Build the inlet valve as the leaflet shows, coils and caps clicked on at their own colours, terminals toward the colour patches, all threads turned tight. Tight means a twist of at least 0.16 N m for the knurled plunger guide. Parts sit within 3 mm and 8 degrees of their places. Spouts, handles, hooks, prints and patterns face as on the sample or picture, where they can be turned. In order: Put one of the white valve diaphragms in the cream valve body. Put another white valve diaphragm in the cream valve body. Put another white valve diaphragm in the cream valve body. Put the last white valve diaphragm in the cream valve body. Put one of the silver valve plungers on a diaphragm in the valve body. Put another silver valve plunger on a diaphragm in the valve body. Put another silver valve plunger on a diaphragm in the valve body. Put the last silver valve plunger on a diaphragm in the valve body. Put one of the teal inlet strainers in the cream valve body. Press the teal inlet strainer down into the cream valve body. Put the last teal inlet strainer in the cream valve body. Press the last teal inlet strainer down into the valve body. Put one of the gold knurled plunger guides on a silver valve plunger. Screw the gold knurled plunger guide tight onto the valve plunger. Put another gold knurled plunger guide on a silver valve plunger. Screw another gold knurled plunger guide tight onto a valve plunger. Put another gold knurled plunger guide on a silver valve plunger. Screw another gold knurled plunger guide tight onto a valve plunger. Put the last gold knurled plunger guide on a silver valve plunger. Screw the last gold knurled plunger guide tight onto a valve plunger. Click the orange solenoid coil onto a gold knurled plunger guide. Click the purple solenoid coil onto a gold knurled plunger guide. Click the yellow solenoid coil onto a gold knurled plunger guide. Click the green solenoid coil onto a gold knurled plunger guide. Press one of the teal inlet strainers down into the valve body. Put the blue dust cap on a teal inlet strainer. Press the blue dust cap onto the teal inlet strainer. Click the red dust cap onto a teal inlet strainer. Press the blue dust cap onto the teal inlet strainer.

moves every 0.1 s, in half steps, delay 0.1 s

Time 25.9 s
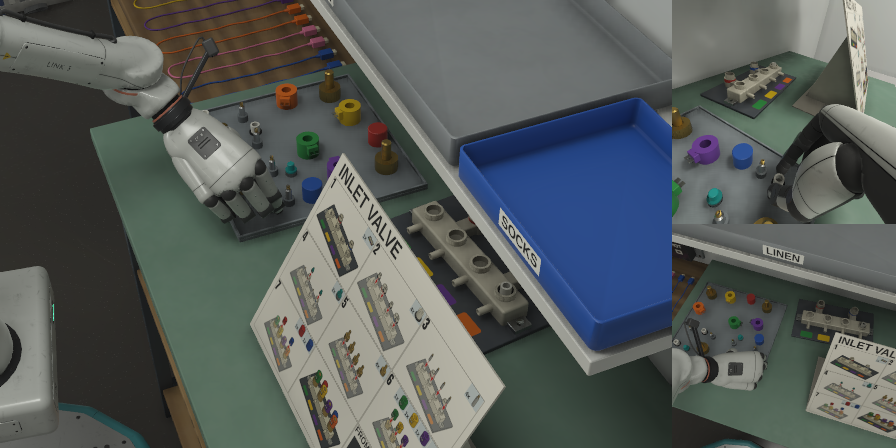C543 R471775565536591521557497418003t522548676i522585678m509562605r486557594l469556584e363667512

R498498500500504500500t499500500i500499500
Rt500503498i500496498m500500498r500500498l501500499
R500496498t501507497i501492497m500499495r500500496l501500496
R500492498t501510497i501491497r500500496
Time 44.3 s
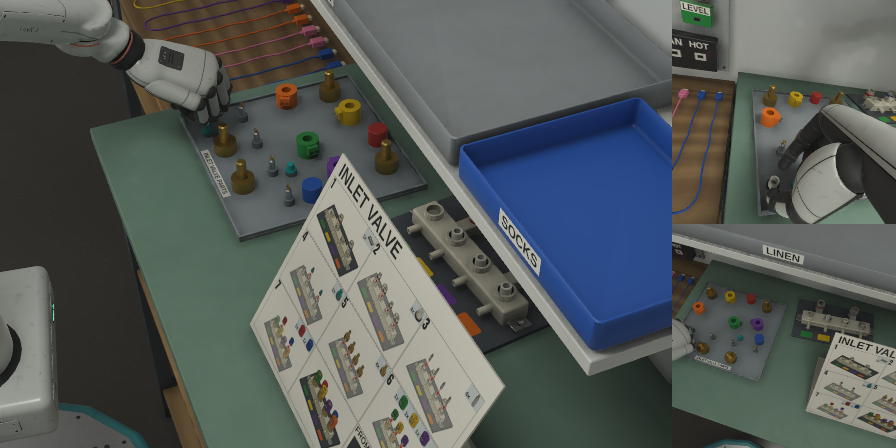C543 R441773623507594533599497489015t521541677i522592678m508562605r486557594l470555585e363668517

R500510504t500501500i500499500
R500504502t500504499i500496499m500500499r500500499l500500499
Rt500499500i500501500m500500501r499500500l500499500
Rt500503499i500497499m500500499r500500499l500500499
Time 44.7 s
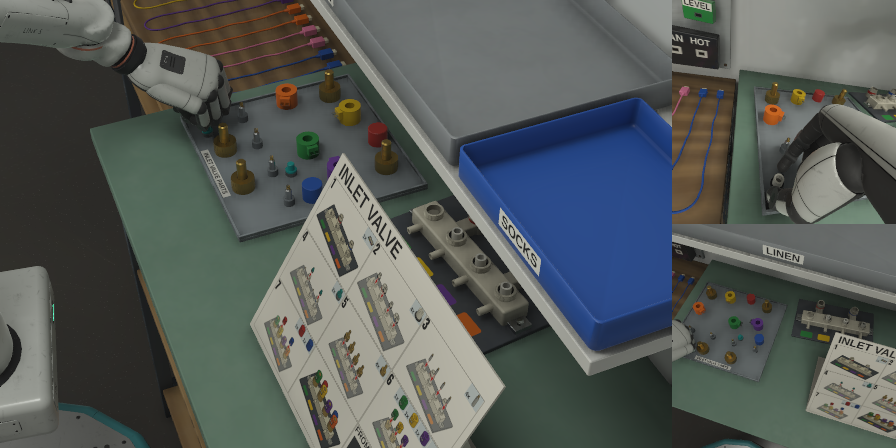C543 R441775624507594533599497489009t521544676i522588677m509562604r486557593l470556584e364668520

Rt500506499i501494499m500500496r500501496l501501497
Rt501509498i502492498r500500496l501501496
Rm499500495r500500496l501501496
Rt500496501i499504501m499500504r500500504l500499503
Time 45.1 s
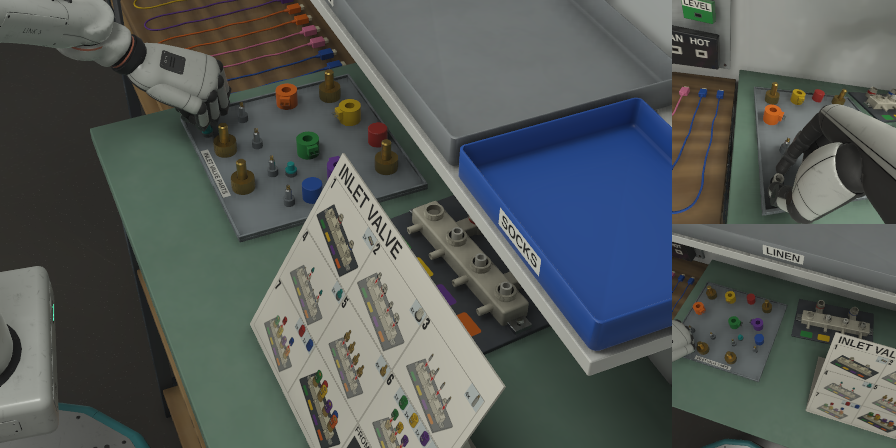C543 R441775624507594533599497489002t522549675i524584676m509562601r486557589l470556581e364668520

Rt500499501i499501501m500500503r500500503l500499503
R500498498500502500500t500503499i499497499m501500498r500501498l500500499
Rt500507498i500493498r500500496l501501496
R500498498500504500500t499497501i498504501m500500504r500500503l500500503
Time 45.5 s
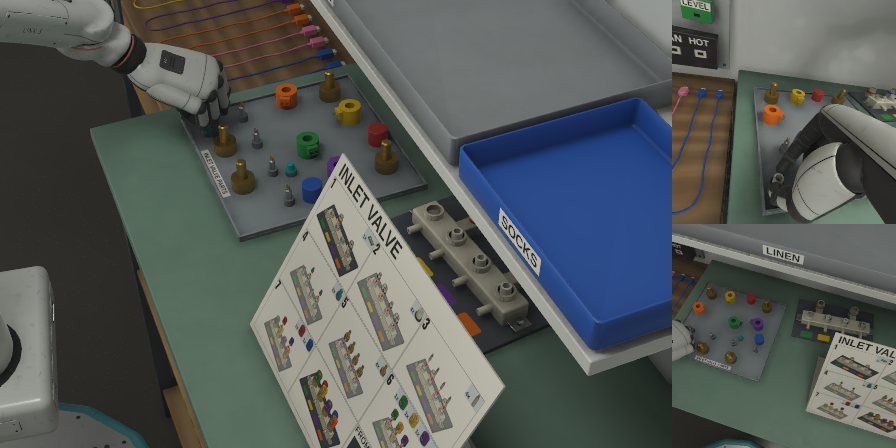C543 R441775624507594533599497488002t522550675i523584676m509562600r486558589l470556581e364668520

Rt500499501i499502501m500500505r500500504l500499504
R500500498502502500500t501503500i500498500m500501500r499500500l500500501
R500500498502502500500t501508498i501492498m500500495r500500496l501501496
R500498498500502500500t500499501i500501501m500500502r500500502l501500501
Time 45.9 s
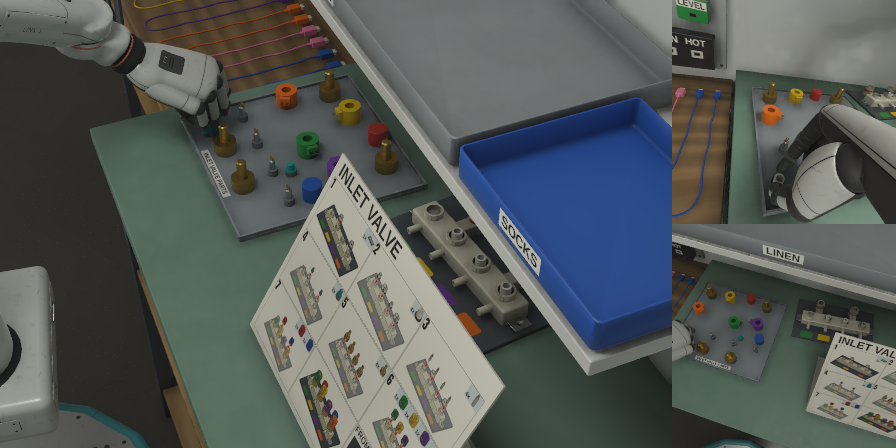C543 R441775624508594533599497486002t522550676i522584677m509562602r486557591l470556583e364668520

R500496498t500500501i500501500r500500503
R500492498500502500500t500504499i500497499m500500501r500501500l500500501
R504480494t501509497i501491497m500500495r500500496l501500496
R514468489i501492498r500500496l501501496
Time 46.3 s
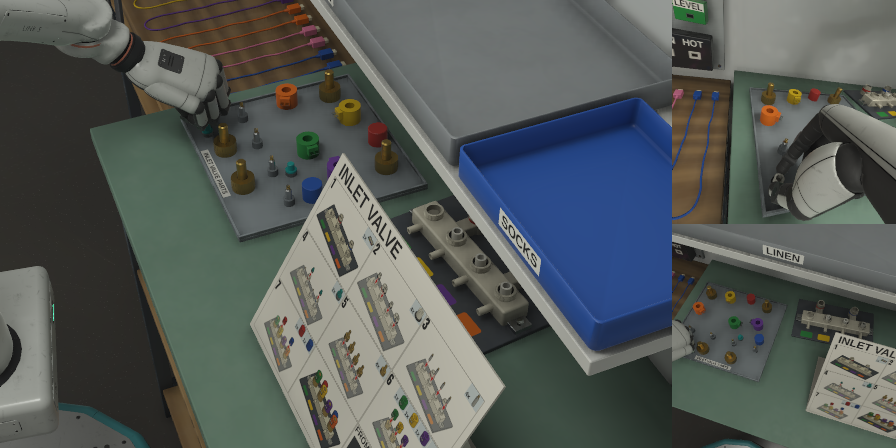C543 R441774624508594533599497484001t522551676i522584677m509562603r486558592l470556583e364668520

R533458474502502500500m500500495r500500496l501501496
R552454459502506500500m500500496r500500496l501501497
R573456442502508500500m500500496r500501496l500501497
R589460432502508500500m500500496r500501496l500501497
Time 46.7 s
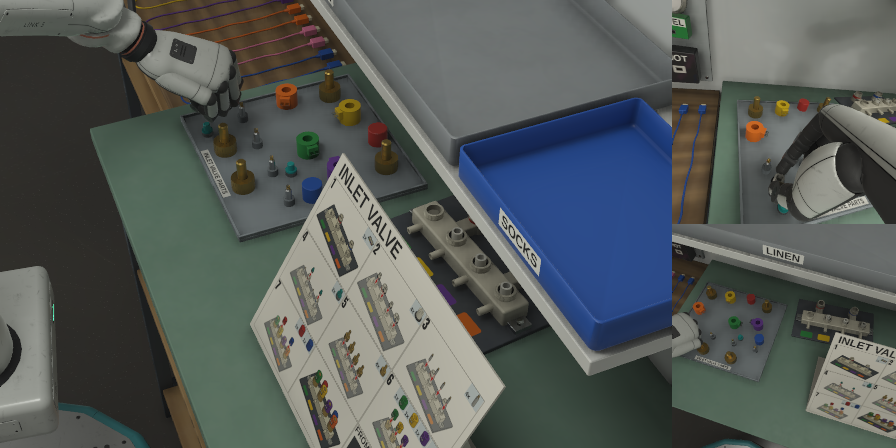C543 R450765618509594534598497482000t522551676i522583677m509562597r486558586l470557578e363667515

R595470427502506500500m500500496r499501496l500501497
R599474425500506498500m500500496r499501496l500501497
R600482423498506498500m500500496l500501497
R600490421498506498500m500501497r500502498l500501498
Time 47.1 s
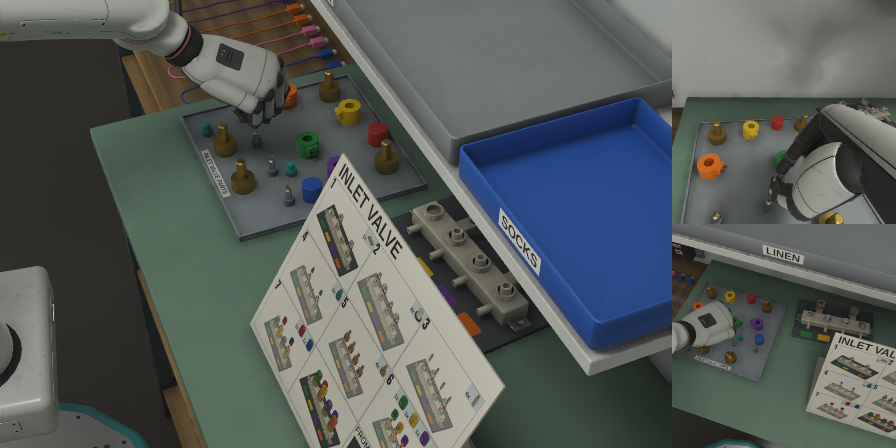C543 R471759602510593534597498478001t522551675i522583677m509563592r486559581l469559574e363667512

R600498423
R600502421498504498500
R600504421498506498500
R596506423
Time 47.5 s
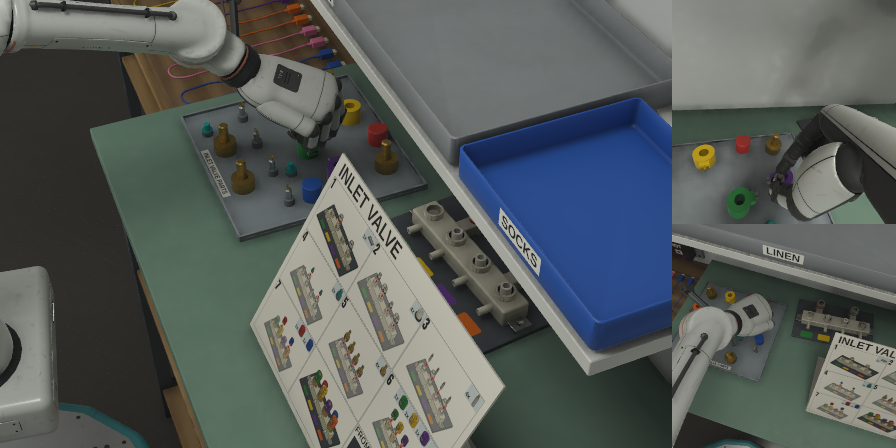C543 R493759585510594533597499475001t522551675i522583677m510564590r486560580l469559572e369668515

R596508421496504498500
R596508419496504498500
R598508417498506496500
R594508419500506496500
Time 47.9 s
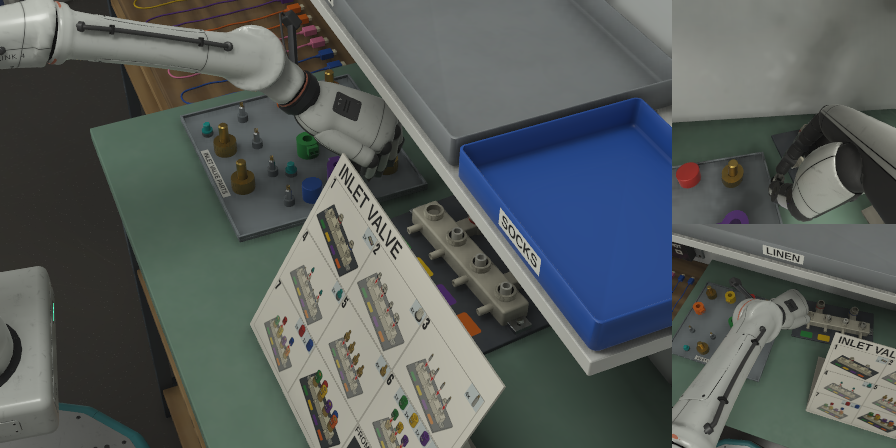C543 R514760568510594532596499473001t522551675i522583677m510564590r486560580l469559572e381670517

R583508428500506498500
R571508437500506498500
R550506456500506496500
R533504470
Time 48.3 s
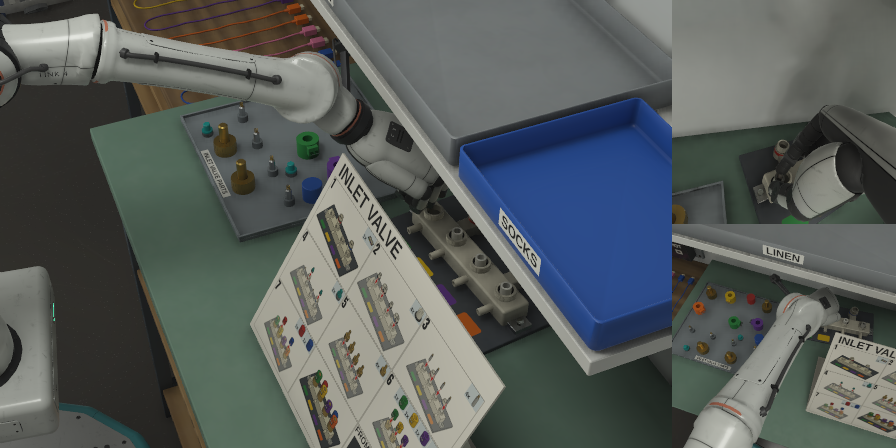C543 R533762552512594532595498470001t522551675i522583677m510564590r486560580l469559572e395675516

R513502487
hold
R498500500
hold
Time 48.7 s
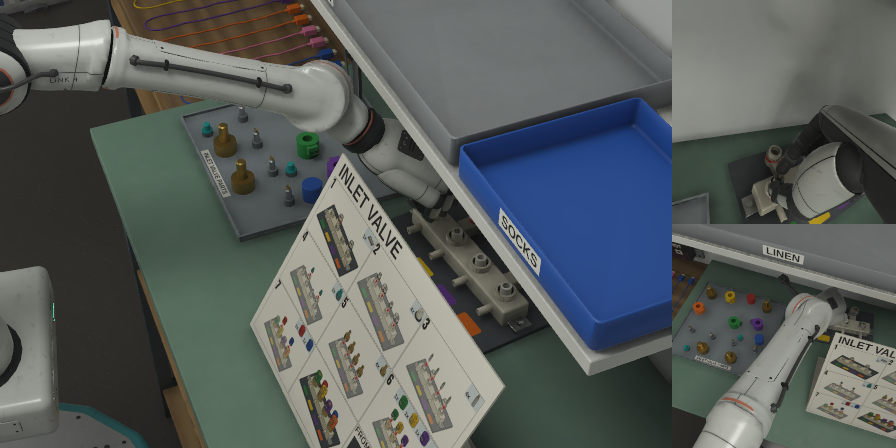C543 R535763551513594531595497469001t522551675i522583677m510564590r486560580l469559572e396676516

hold
hold
R498498502
hold
hold
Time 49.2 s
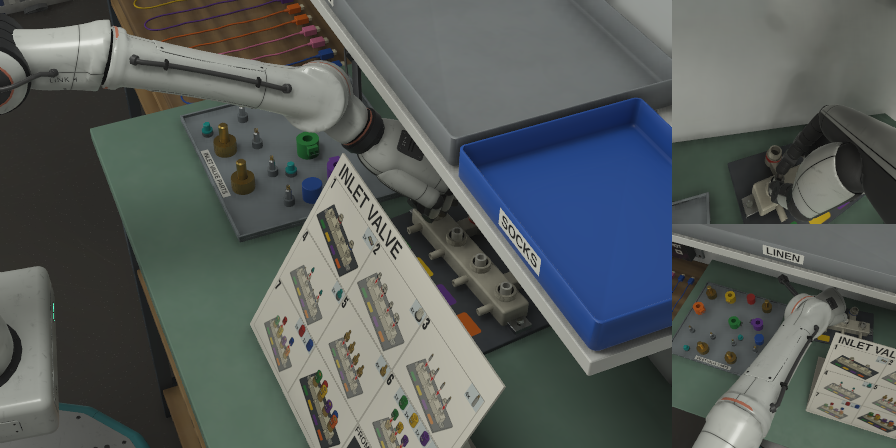C543 R535763551513594531595497469001t522551675i522583677m510564590r486560580l469559572e396676516

hold
R496502500t500506499i501492498m500501499r499501499
R496506500
R496508500
R498508498t500509498
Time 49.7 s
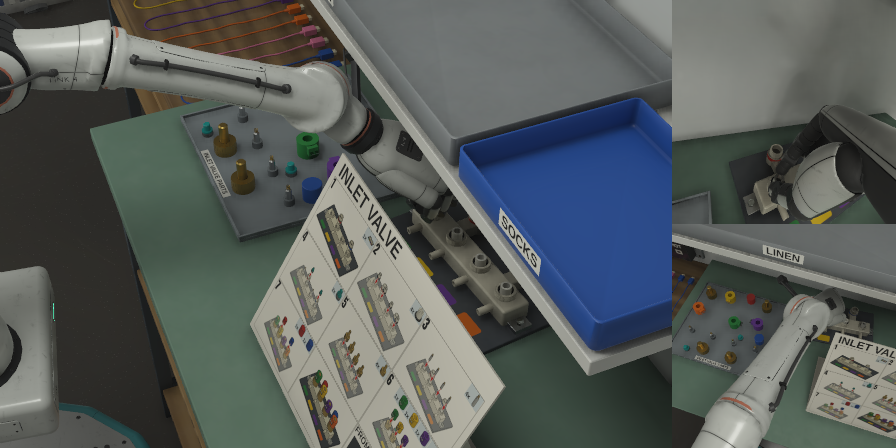C543 R534764551513594531595497469002t521550676i523582677m510564589r485561579l469560572e396676516

R498508498
R498508498
hold
hold
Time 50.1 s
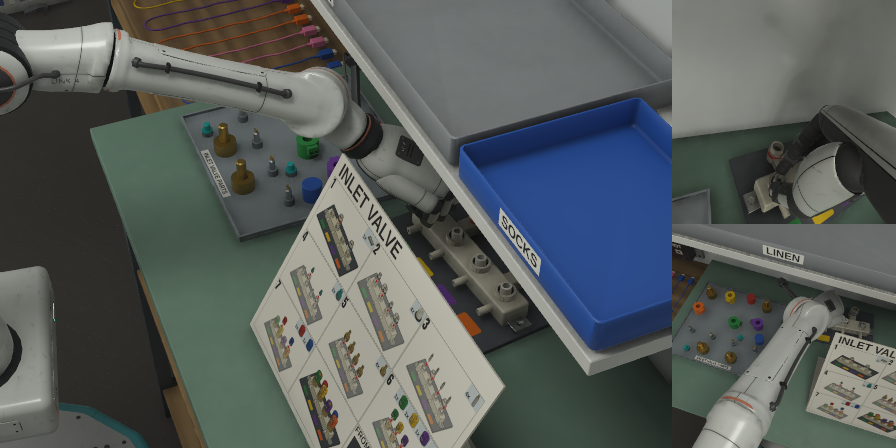C543 R534766551513594531595497469001t521551676i522583678m510564589r485561579l469560572e397676516

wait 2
Rt501506498i501493498
R500500500500498500500t500502499i500498499
Rt500499500i500501500
R498498498500498500500t500499500i500501500
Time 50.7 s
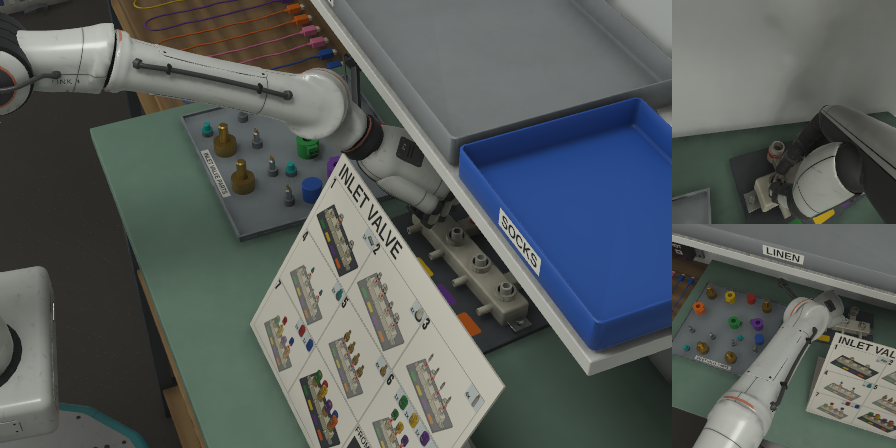C543 R535766551513594531595497469002t521550676i522583678m510564589r485561579l469560572e397676516

R498498498500496500500t500498500i500502500
R498496498t500498500i500502500
R490484500502500500500t500493500i499506500m500499502r500499502l500499502
R476472505504504498500t501488500i499511500m499501505
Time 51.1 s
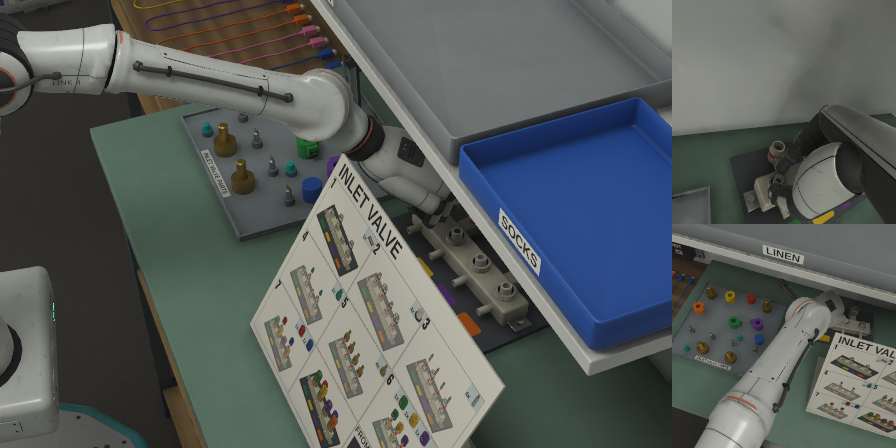C543 R534766551512594531596497471006t521548676i522586678m510564589r485561579l469559572e397676516

R451466512506510498500m499499507r500497508l501497507
R427468517508516498500m500498511r500498506l501499504
R403474521510520498500l501498507
R387484521510522498500m500501505r500500503l501499506
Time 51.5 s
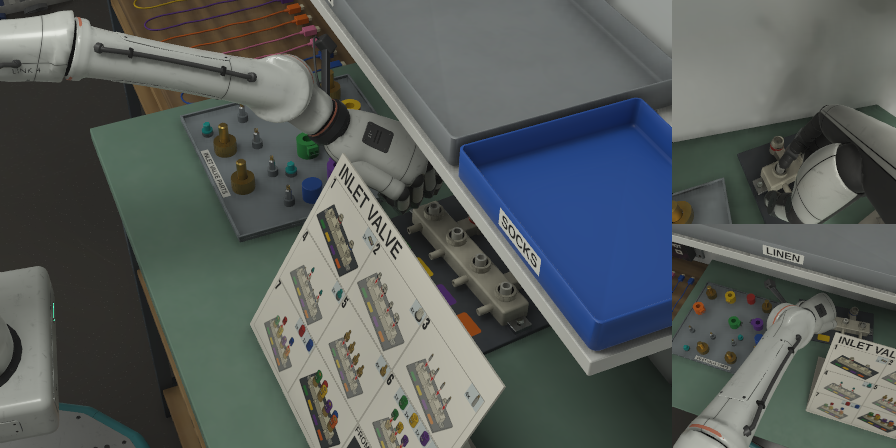C543 R522759554518592535593497462021t521537676i522597678m509562600r486558587l469557578e386672515

R377494522510522498500m499500503l501498504
R377506520508522498500m499500503r500500503l501500502
R377516518510522498500r500500503l501500501
R383520516512522495500m500500502r500500503
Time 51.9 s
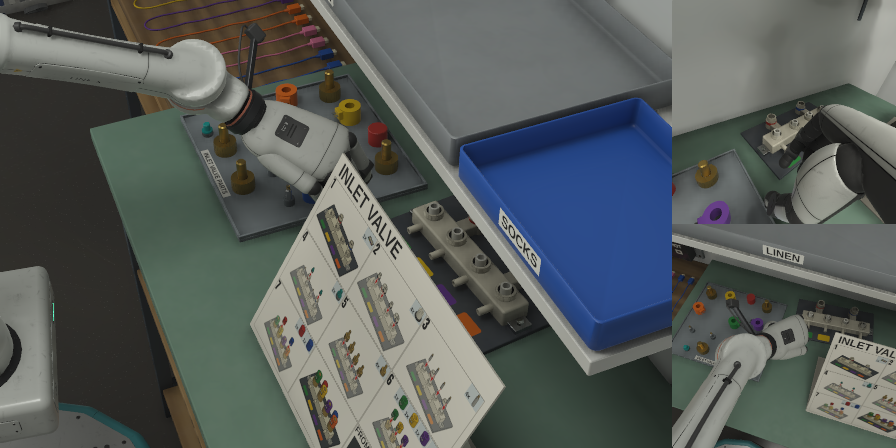C543 R497758559528588538584496446022t521536676i522597678m509562604r486558590l470555584e364667510

R397524515512520495500r500500503
R417522514510518496500
R440520511508514498500
R464514508506508498500
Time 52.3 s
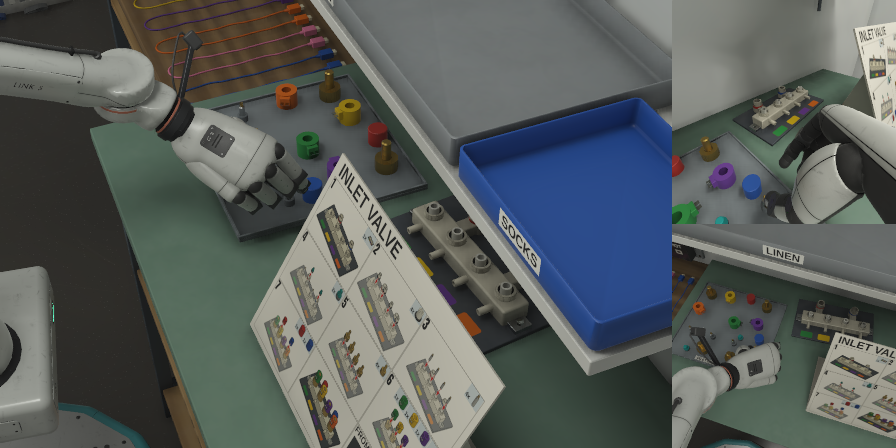C543 R477762562540583540575496434022t521536676i522597678m509562605r486557594l470555584e350668501

R482510503
hold
hold
hold
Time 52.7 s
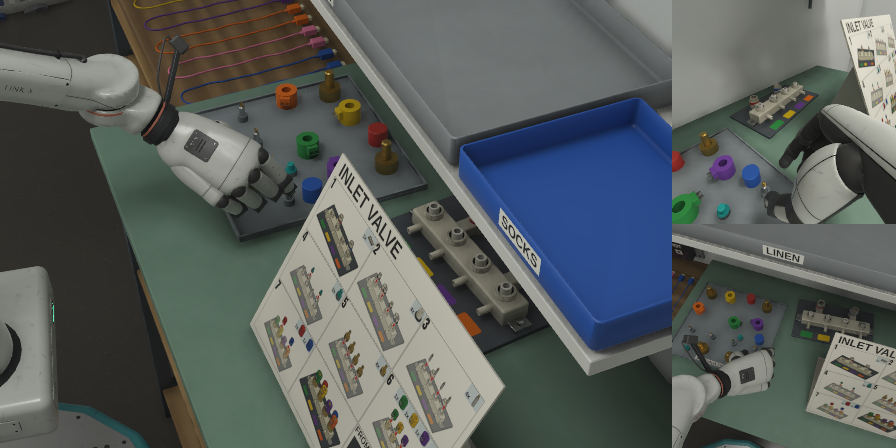C543 R473764563541582540573497432022t521536676i522597678m509562605r486557594l470555584e348668499

hold
hold
R502500498
hold
R500500498
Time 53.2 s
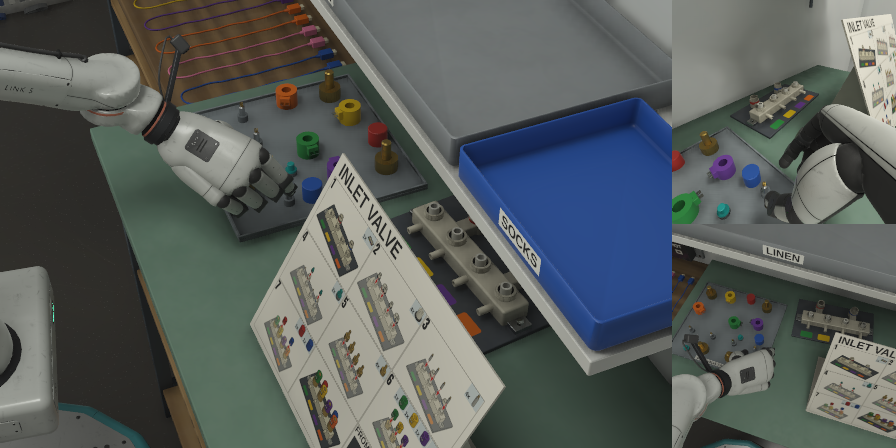C543 R474764563541582540573497432022t521536676i522597678m509562605r486557594l470555584e349668499

hold
hold
R504508504t500502500i500499500
R508518510t500507500i500493500
R513526513t500511500i500490500
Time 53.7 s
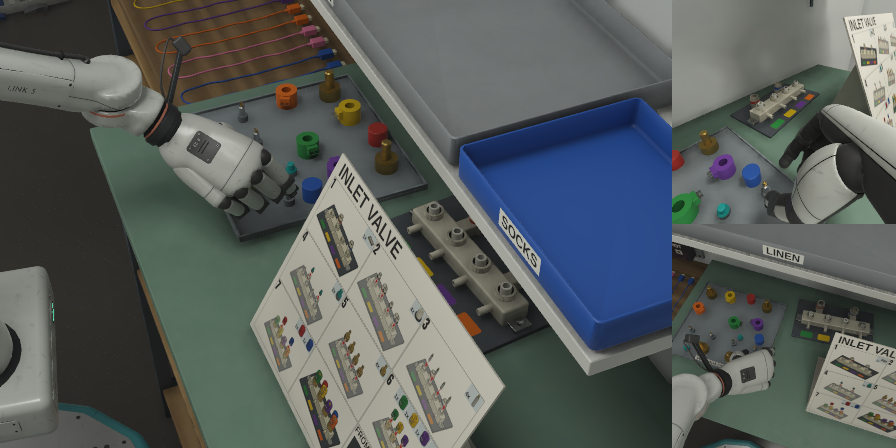C543 R474765564541582540573497432020t521537676i522597678m509562605r486557594l470555584e349668500

R513528513i500490500
R513526513t500502499i500498499m500500499r500500499
R511522512t500499500i500499500m500500501r500499500
R508516508m500500501
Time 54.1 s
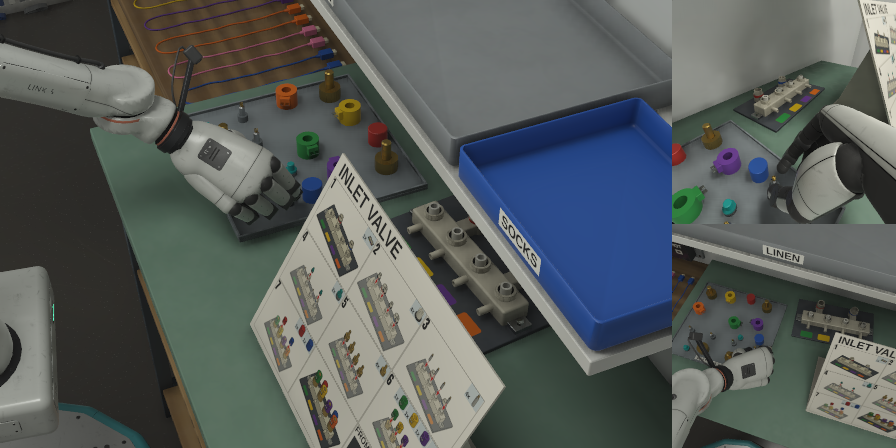C543 R477771567540582540573497432007t522546676i522587677m509562605r486557593l470555584e356667505

R504510506t500503500i500496500m500500498r500500499l500500499
R502504502t500500501i500499500m500500499r500501500l500500501
Rt500501500i500499500l500500501
Rt500504499i500496499m500500499r500500499l501500499
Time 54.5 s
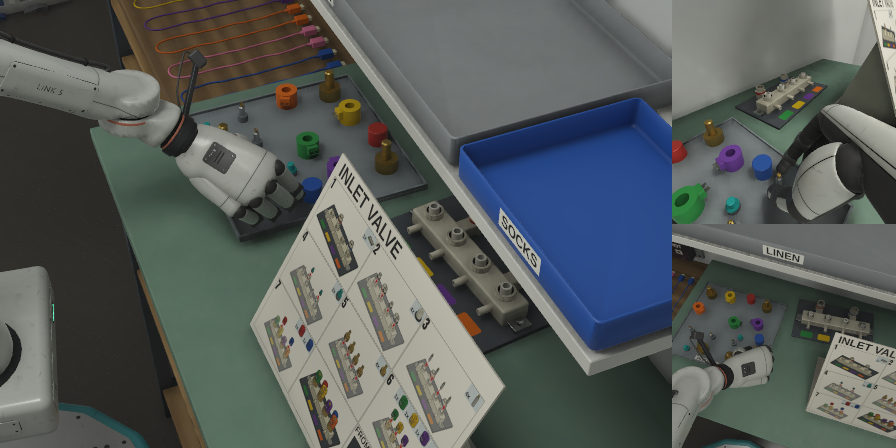C543 R478773568541582540573497432006t521546677i522585678m509562605r486557594l470555585e359667508

Rt500501500i499500500m500500501r500499500l501500500
Rt500500501i500500501r500500501
R500498500500502500500t500502501i500498501r500500501l500500501
Rt500505500i501496500
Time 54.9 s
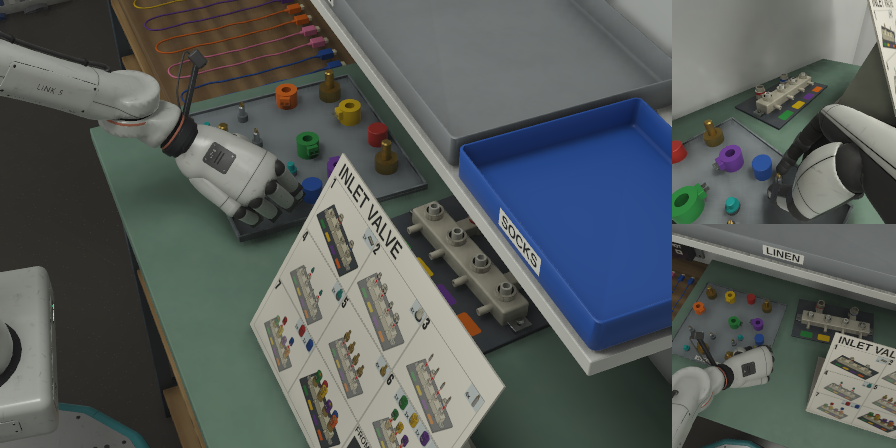C543 R478773568541582540573497432003t521548677i522584679m509562606r486557594l470555585e359667508

R498500498500502500500t500506500i501494500
R498500498500504500500t500505500i501495500
Rt500501499i500498499
R500500498500502500500t500505498i500495498m500500498r500500498l500500498
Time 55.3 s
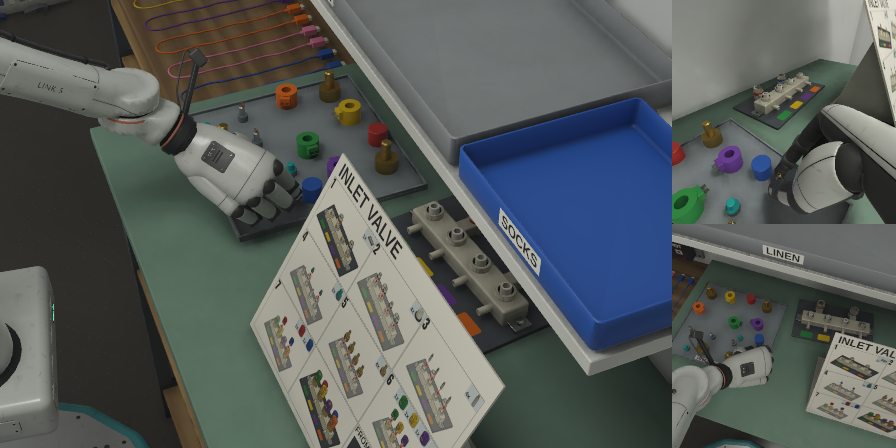C543 R478773568542582539572497430000t522552677i523580679m509562606r486557594l470555585e359667508

R500496498t500509497i501492497m500499495r500500496l501500496
R500490498t501510497i502491497r500500496l501501496
R500478498t501510497i502490497m500500495r500500496l501501496
R502468498t501510497m500500495r500500496l501501496
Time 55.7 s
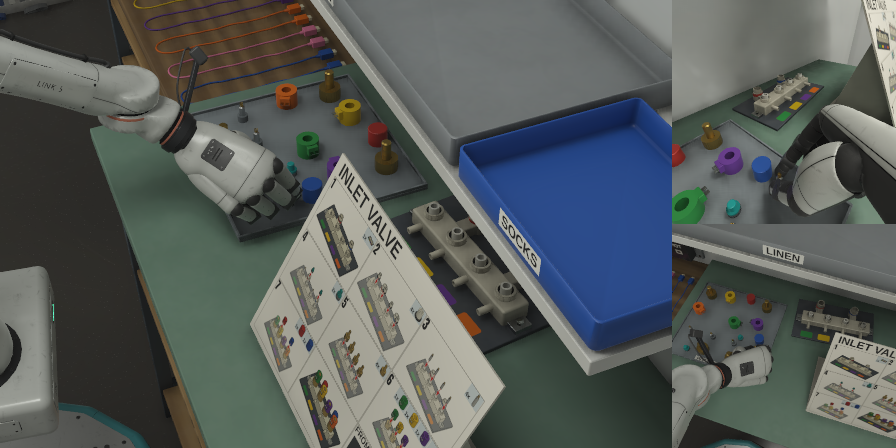C543 R478772568542582539571497430000t522553676i523579678m509561601r486557590l470556581e359667508

R512464493500504500500m500500496r500501496
R527466487502508498500m500500496r500501496l500501497
R549470478504512498500m500500496r500501496l500501497
R571472469504516496500m500500496r500501496l500501497
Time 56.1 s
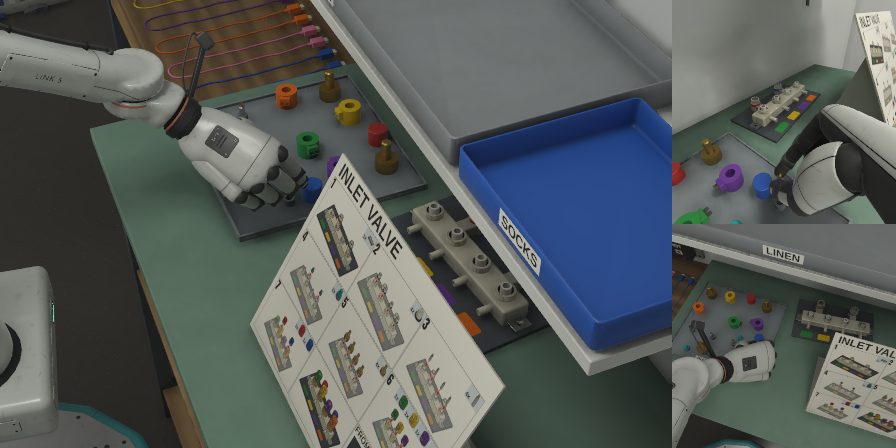C543 R482765566544581538568497427000t521553676i523579678m509562595r486558585l470557576e357667506

R586476462504520494500m500500496r499501497l500501497
R596480457504524494500
R602484453502526496500m500502498r499502498l500501499
R604488451502524496500
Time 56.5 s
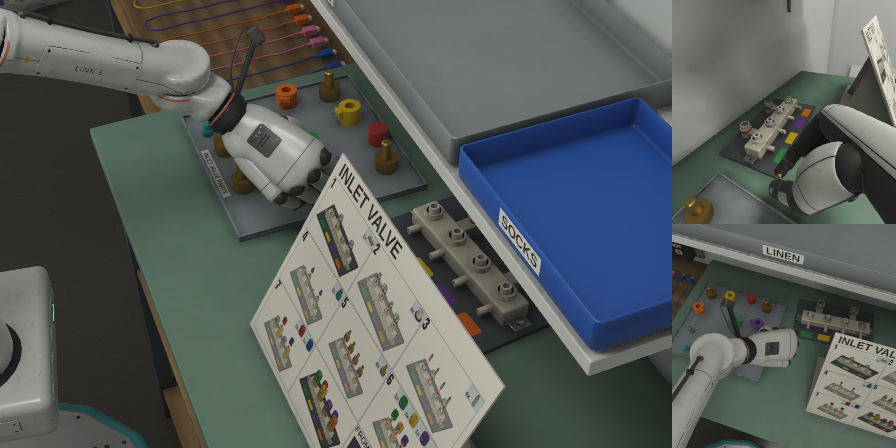C543 R502760558551579533556498417000t521553676i523579678m509562591r486559581l469559573e366667512

R604490447500524496500
R602490445500526496500
R599490441498526498500
R593492436498524500500
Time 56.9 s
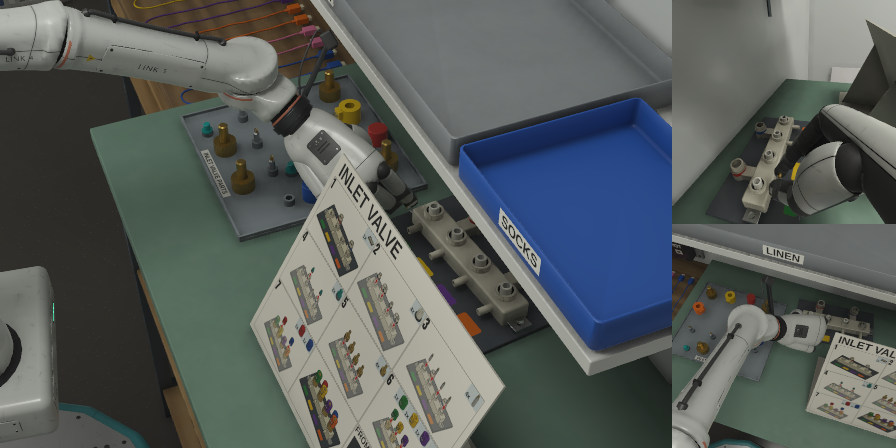C543 R525758546557579524541498409000t521553676i523579678m509564590r485560580l469559573e383671519

R589494428498524500500
R582496422498524500500
R572498415498524502500
R564498409498522502500
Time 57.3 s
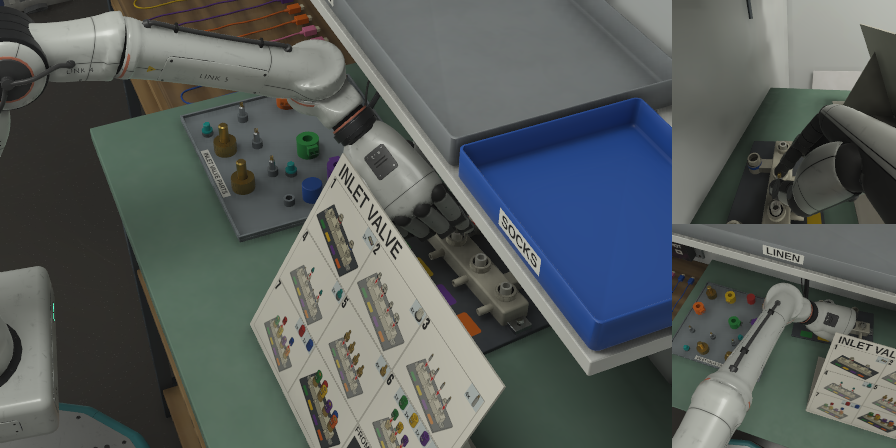C543 R544757529558580513524498403000t521553676i523579678m509564590r485560580l469559573e399678522

R552500415498520502500
R537504428498516502500
R522506449498512500500
R513506469498508498500
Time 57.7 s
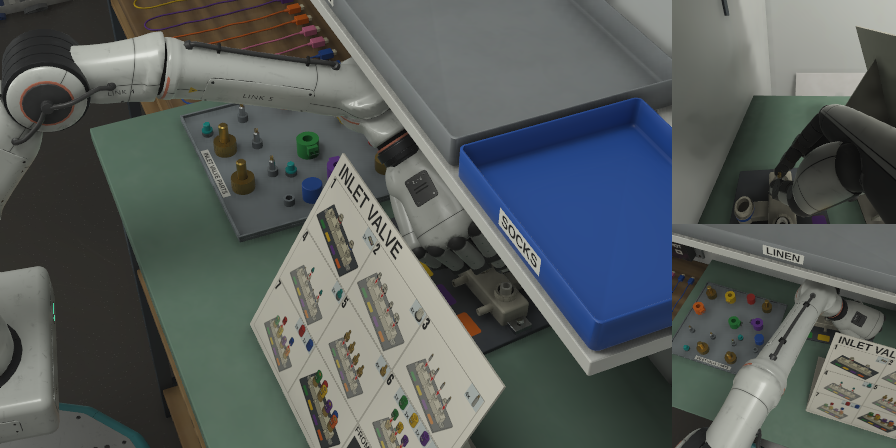C543 R555758512557582505511498401000t521553676i523579678m509564590r485560580l469559573e411685520

R505504486
hold
hold
hold
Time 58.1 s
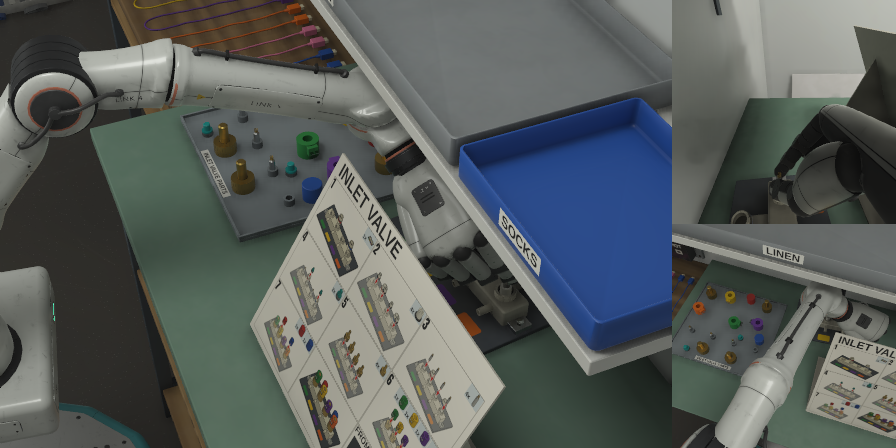C543 R556759509557582503509497400000t521553676i523579678m509564590r485560580l469559573e414687519

hold
R498500500
R496502500500500494500
R492508500501500484500
R490510500501500478500
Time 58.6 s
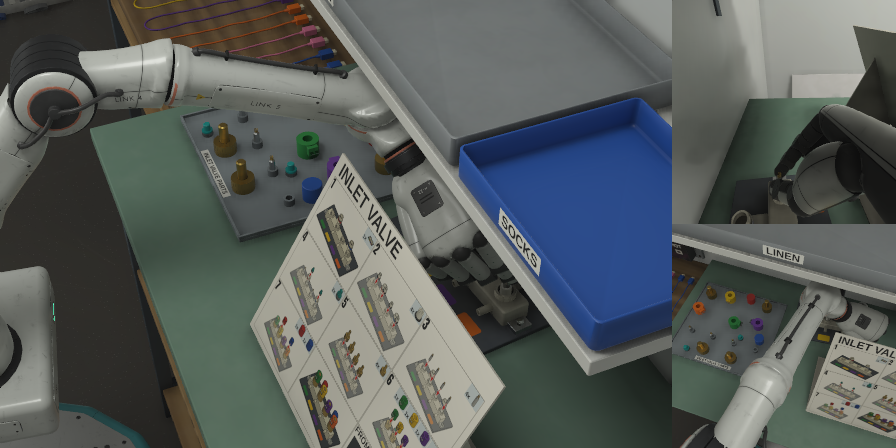C543 R556760509559581502509497400000t521553676i523579678m509564590r485560580l469559573e413686519

R490510500503500476500t502510497m500500499r500501499
R492506500503500482500
R494504498
R496504498
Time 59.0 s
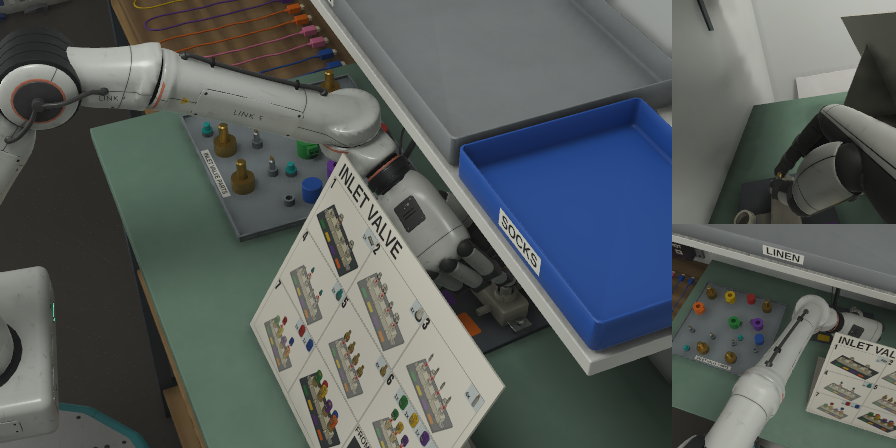C543 R555761509571571504509497400000t522553676i523579678m509564589r486560580l469559573e409683519

R494504498
R496502498498500506500
R502498500497500518500
R508500500497500524500
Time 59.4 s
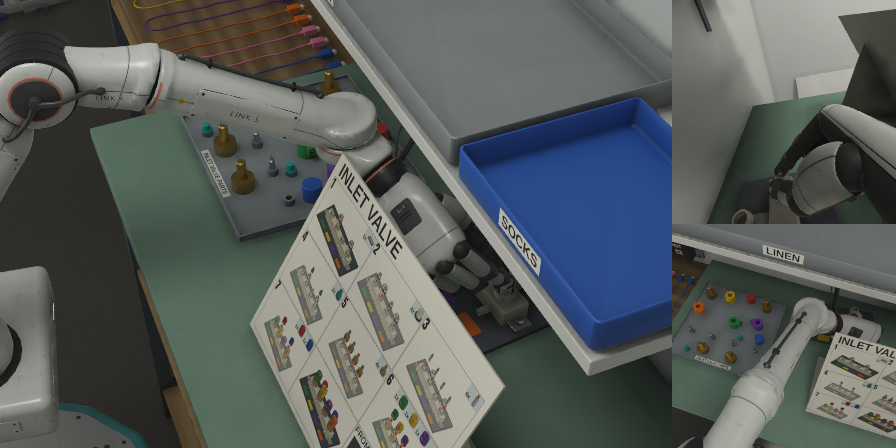C543 R554762509570571504509497400000t523553676i523579678m509564589r486561580l469559573e409683519

R512500501497500524500
R508502500499500518500
R502502500
R500502500
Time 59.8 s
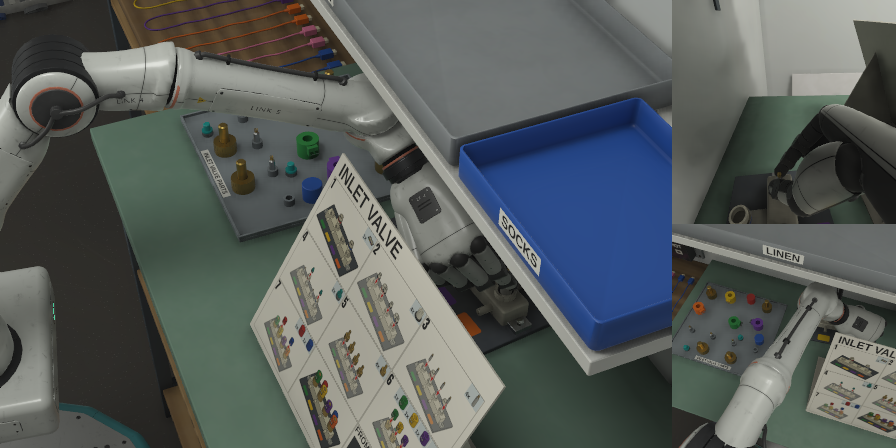C543 R556763509557582502509496400000t522553676i523579678m509564589r486561580l469559573e414687520

hold
hold
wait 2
Rt501507498i501493497
R498498498500498500500t500502499i500497499
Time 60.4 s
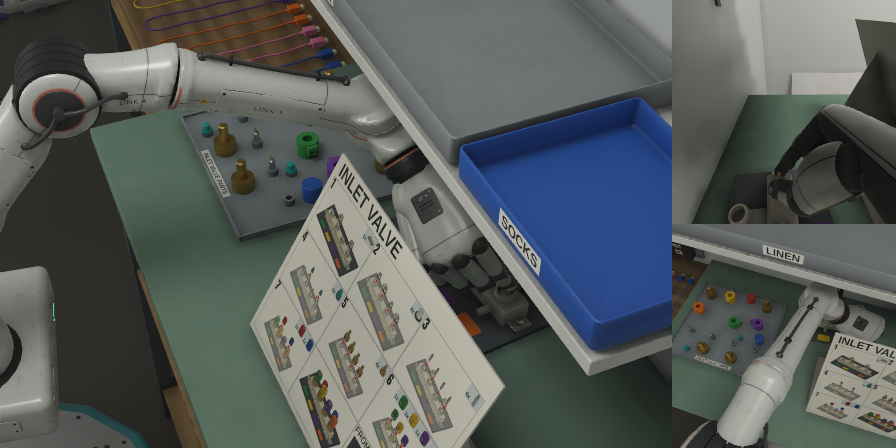C543 R556763509557582502509496400000t522553676i523579678m509564589r486561580l469559573e414688520

R498498498500496500500t500499500i500501500
Rt500499500i500501500
R498500498500498500500t500499500i500502500
R498496500500498500500t500498500i500502500
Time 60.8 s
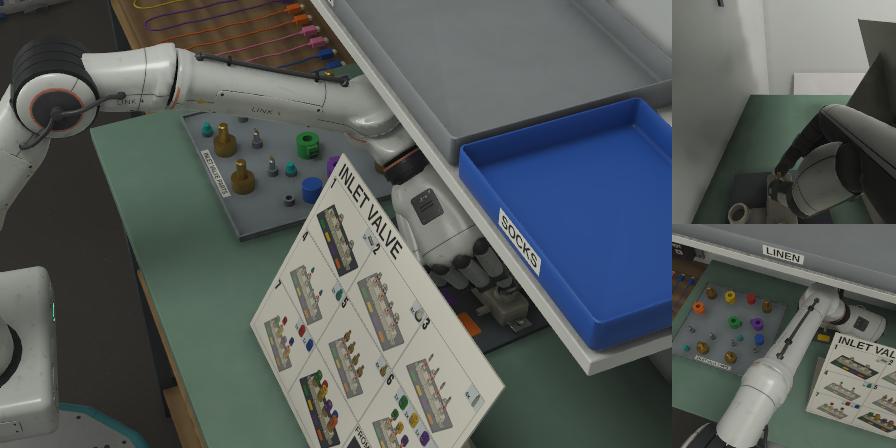C543 R556763509557582503511496401000t522551677i523581678m509564589r486561580l469559573e414687519

R494484502500500500500t500494500i499506500m500499502r500499502l500499502
R488470511500504500500t500489500i499511500m500500503r500496504l500500504
R475468525500510498500t499487500i498514500m500499510r500498508l500498504
R460474540500516498500m500499506r500499506l502496505
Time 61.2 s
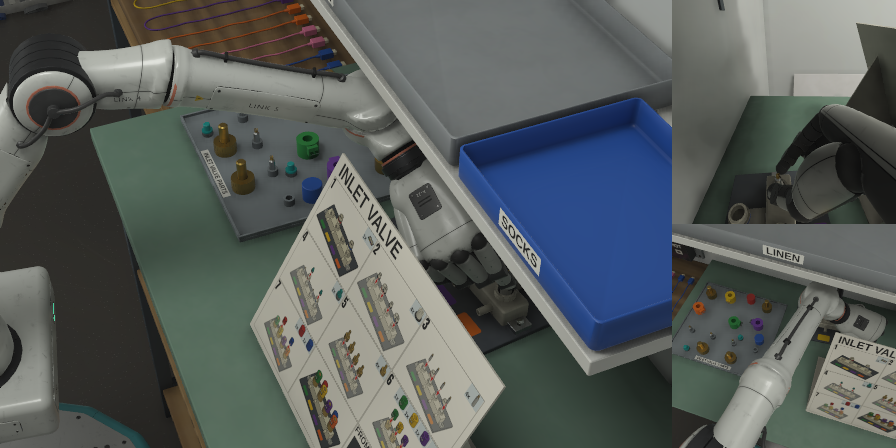C543 R554760511557582502509496401012t522543677i523590678m509563592r486558583l469559576e412686520

R443484557500522498500m500497507r500500504l501497505
R429494575500526496500m500498506r500500503l501500503
R422502586500526496500r500500503l501500503
R418506588500524498500r500500503
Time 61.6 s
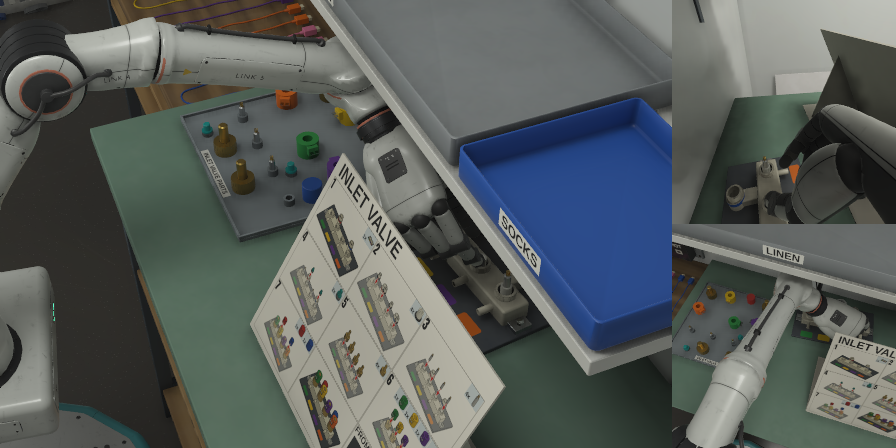C543 R543757522559581494495496400021t521536676i521598678m509560601r486557589l469555581e408684526

R414510592500520500500m499501502r500500503l500500503
R414510594500514502500r500500503
R416510592502506504500m500501502
R416508590502500504500m500501501
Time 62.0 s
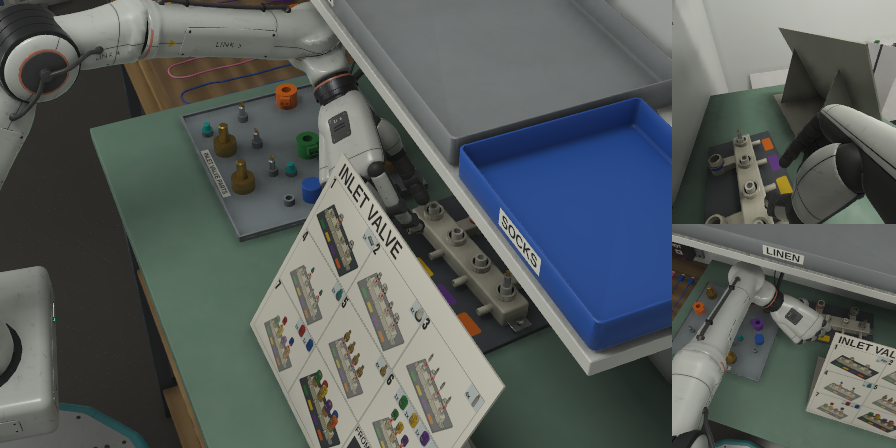C543 R523758544559580485480496402022t521536676i521598678m509561604r486557594l469555584e402684536

R416508592502494506500m500501501
R416506592500490506500
R416504590500488506500
R416504590502486506500
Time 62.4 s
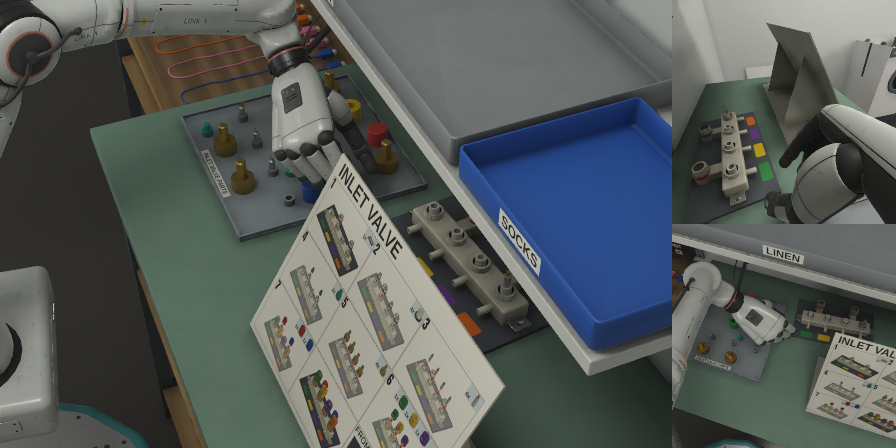C543 R505760565557581488485496401022t521536676i521598678m509561605r486557594l469556584e394681541

R416502590502484506500
R416504590502482506500
R416502588502484504500
R412502590502484504500
